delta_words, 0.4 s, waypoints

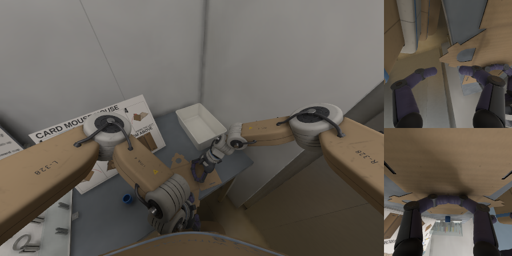R 4 605 256, -54 82 -19, 34 1 -94, 0, tips 0 -5 128, 0 5 128. L 12 584 116, 31 92 26, -33 -15 93, 40, tips 0 29 130, 0 -28 130. Base. Camera 607, 0 73 69, 100 0 0

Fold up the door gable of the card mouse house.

R down 6 tipaway 0t500512493i500481487 L left 1 down 14 away 2 ccw 1 tipleft 1 open 1t500500500i500500500 B500500500
